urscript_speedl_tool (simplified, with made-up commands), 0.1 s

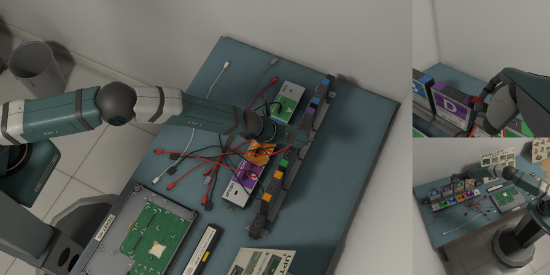R 182 1276 634, 21 88 43, 90 0 -44, 3, tips 18 33 106, 18 58 108, 6 46 63. Base. Camera 1431, -7 89 45, 100 7 0

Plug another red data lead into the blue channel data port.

speedl(in_tool([-0.009, -0.003, 0.018, -0.02, 0.05, 0.03]), a=5)
rq_move(255)
set_thumb([0.000, 0.000, 0.000])
set_index([0.000, 0.000, 0.000])
set_middle([0.000, 0.000, 0.000])
set_base([0.000, 0.000, 0.00])
